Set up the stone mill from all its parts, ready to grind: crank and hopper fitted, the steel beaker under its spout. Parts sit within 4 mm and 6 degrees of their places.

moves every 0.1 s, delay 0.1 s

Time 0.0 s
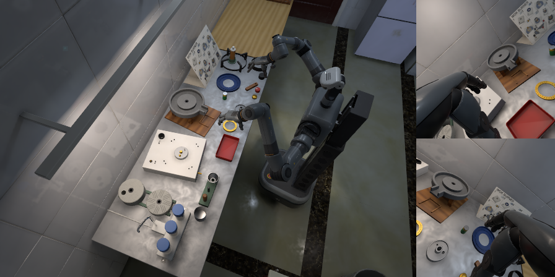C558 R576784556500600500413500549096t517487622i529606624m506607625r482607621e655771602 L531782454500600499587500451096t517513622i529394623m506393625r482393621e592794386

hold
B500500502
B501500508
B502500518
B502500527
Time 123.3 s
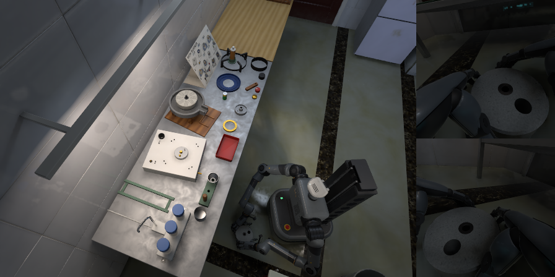C558 R573999375523589460408506460096t517463606i532630606m506631608r479631604e616979475 L580999350499589546599494514096t517537606i532370606m506368608r479369604e681989295

Rt500506506i499492507m500492507r501491507 Lt499494506i499508507m500510507r501508507
Rt500512510i499489510m500488510r501488510 Lt500488510i499511510m500513510r501512510
Rt500511508i500499500m500488509r501488509 Lt500489508i500499499m500512509r501512509
Rt500512506i500502497m500487508r501489508 Lt500488507m500512508r501512508
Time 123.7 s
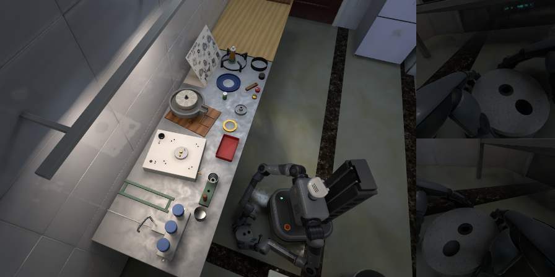C558 R573999375522589460408505461096t517473615i531626611m506620617r481620613e616979475 L580999349499589546599494514096t517527615i531374611m506380617r481380613e681989295

R502502500t500509504m500487507r501488508 Lt500491504m500512507r501512507
Ri500501499m500488505r501488506 Lm500512505r501511506
Rt500500501m500500499r500501499 Lm500500499r501511504
Rt500493496i500498502m500500499r499506496 Lt500507497i500502502m500502500r499495497
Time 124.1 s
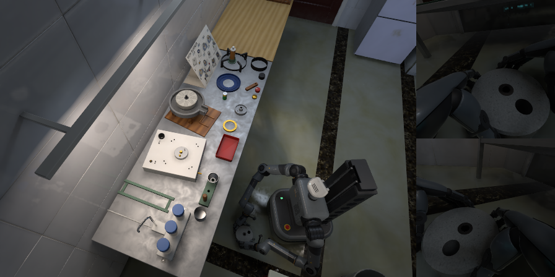C558 R573999375522589460408505461096t517482619i532628608m506612622r482608620e616979475 L580999349499589546599494514096t517517620i532371607m506387622r482394621e682989295

Rt500496497i500496502m500499499 Lt499506497i500504503m500503500
Rt500501500i500495503m500497501 Lt499501500i500506504m500505502
Ri500496502 Lm500505501
Rt500507504i500493505m500493503r500496503 Lt500495503i500506504m500507502r500501501
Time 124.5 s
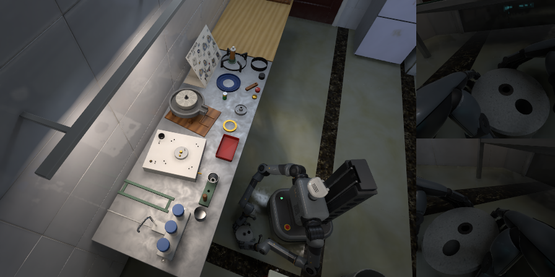C558 R573999375522589460408506461096t517479618i531625610m506613621r481615616e616979475 L580999350499589546599494514096t516521618i531374610m506387622r481386617e681989295

Lt500495502
Lt500492502i499511507m500512503r500504503
Lt500491501i499511507r501507504
R502502500500499499500i500495503 Lt500493501
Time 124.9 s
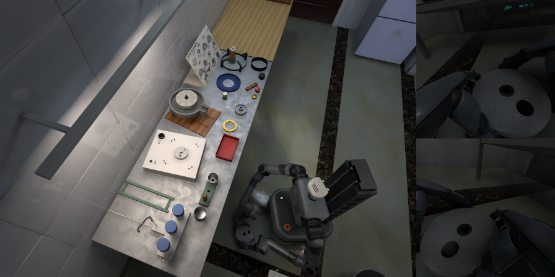C558 R572999375522589460408505461096t517484621i531622612m506609623r482611619e616979475 L580999349498589546599494515096t516513621i531379613m506392623r482390619e681989295

hold
R502501499t500502500i500494503m500493501 Lt501497501
Rt500507501i499491506m500492502r501495502
hold
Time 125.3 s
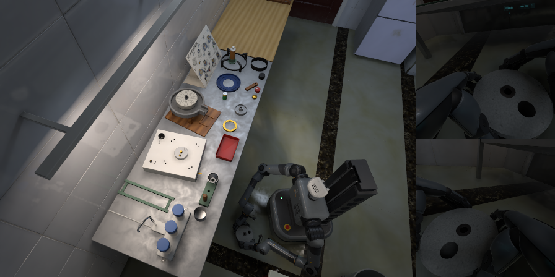C558 R572999375522589460408506461096t517486621i531621614m506608624r482610619e616978475 L580999349498589546599494515096t516512621i531379614m506393624r482394621e682990295

hold
hold
Rm500494501
Rt502504501
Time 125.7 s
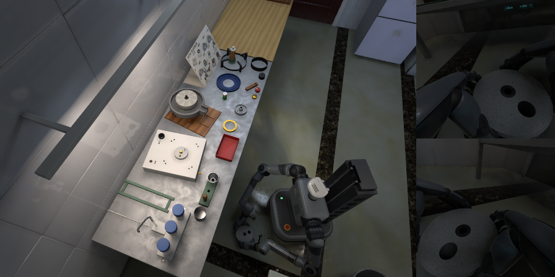C558 R572999375522589460408505461096t516488621i531620615m506606624r482606621e616978475 L580999349498589546599494515096t516512621i531379614m506393624r482394621e682989295

hold
L502501503
hold
R504501497 L502501504
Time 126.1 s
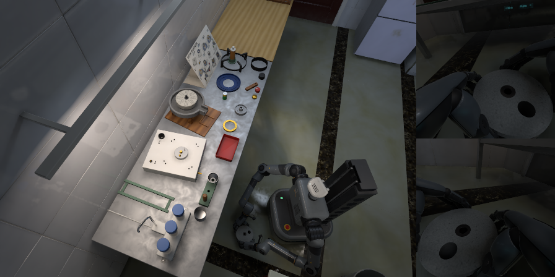C558 R572999376522589460408506461096t516489621i531620615m506606624r482606621e616978475 L580999349498589546599494515096t516512621i531379614m506393624r482394621e681989295

R505501497i499493503
R505501496 L502501505
R505501495499499499500 L501501505501501500500
L501501506
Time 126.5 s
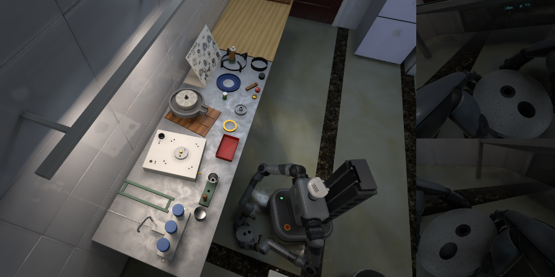C558 R572999375523589460408506461096t516488621i531620615m506606624r482606621e616978475 L580999349498589546599494515096t516512621i531379614m506393624r482394621e682990295

hold
R505501494t504504501 L501501507501502500500
hold
Lt503497501
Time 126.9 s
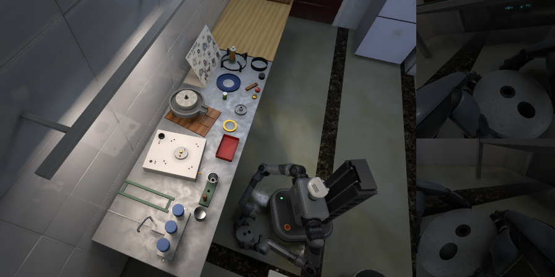C558 R572999375523589460408506461096t516488621i531620615m506606624r482606621e616978475 L580999349498589546599494515096t515512621i531380614m506393624r482394621e682990295

hold
hold
R506500493499498500500t504513503i499490505m499491501 L501501508t503488503i499510505m500510502
R506500492t505525503i499485506m499488501 L501500509501502500500t504476504i499516507m500513502
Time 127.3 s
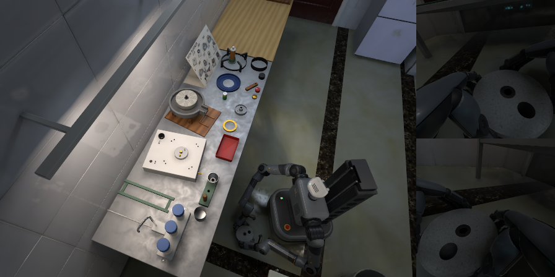C558 R572999375522589460408505461096t516488621i531620615m506606624r482606621e616978475 L580999349498589546599494515096t515512621i531380614m506393624r482394621e682990295

R506500490498498499500t505527503i499484506m499487501e501503495 L501500510502502500500t504474504m500514502
R507500489t505529504i498482507m499486501r500498500 L501501511t502474503i499517506
R508500488t502527503i499481507 L501500512502503501500i499517506
R508500488i499481507 L500500513i499517506
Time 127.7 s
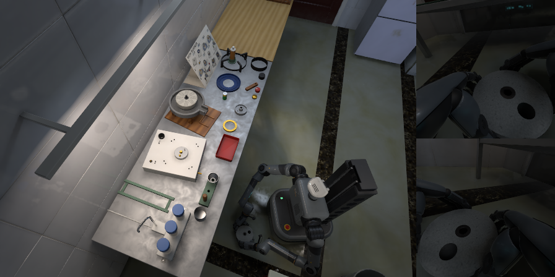C558 R572999375523588459408506461096t514489621i530618616m506605624r482605621e616979475 L580999349498588547599494515096t511509621i531381615m506394624r482394621e682990295

R508500487498497500500i499481507 L500500514i499516506
R509500487
L500500515
hold
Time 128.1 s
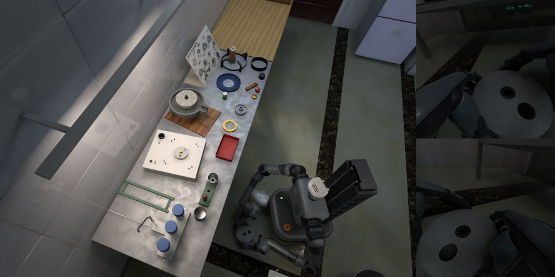C558 R572999375523588459408506461096t511492622i530618616m506605624r482604621e616979475 L579999350498588547599494516096t510508622i530381615m506394624r482394621e682990295

hold
Rt506525502i499481507
hold
hold
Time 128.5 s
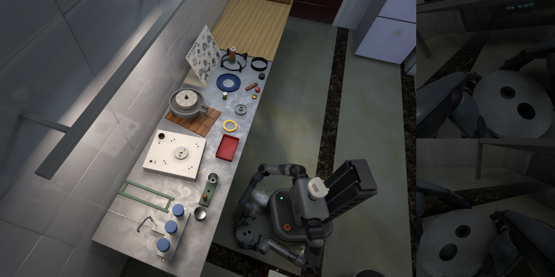C558 R572999375523588459408506461096t510493622i530618616m506605624r482604621e616979475 L580999350498588547599494516096t509507622i531381615m506394624r482394621e682990295

hold
R509498486 L500499515503504502500
R509497485497497500500 L500497516
R509495485 L499495516503503502500
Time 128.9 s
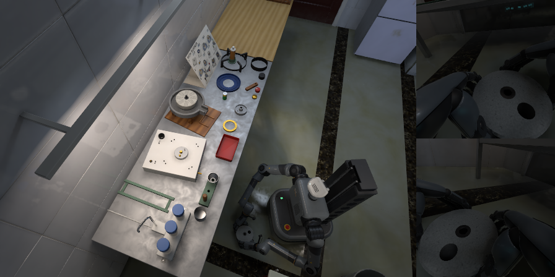C558 R572999375523588458408506462096t509493622i530618616m506605624r482604621e617979475 L580999350499588547599494515096t509506622i531381615m506393624r482394621e682989295

R508492484497496500500 L499493517
R508490484496496501500 L498491516503504503500
R507487484 L497488516
R506484483 L497485515
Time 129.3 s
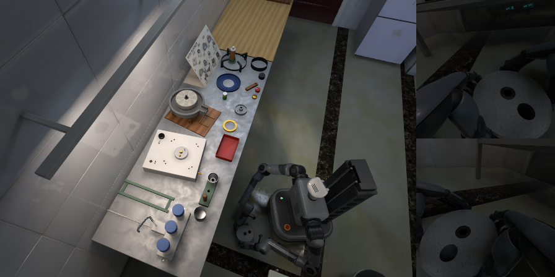C558 R573999376523588458408506462096t507494622i530618616m506605624r482604621e617979476 L580999350499588548599493515096t508506622i530382615m506394624r482394621e682989295

R506482483 L496483515
R505480483 L495481515t509480502i499516506
R505478483 L495479514
R505479482 L495480514
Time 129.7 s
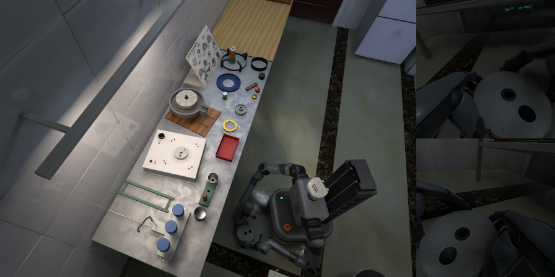C558 R573999376523588458408505461096t505495622i530616617m506604624r482604621e617978478 L581999350498588548599494515096t505505622i530383616m506395624r482394621e683988294

R505480482 L495481514
R505482482 L495483514
R505484483 L495485515
L496487515
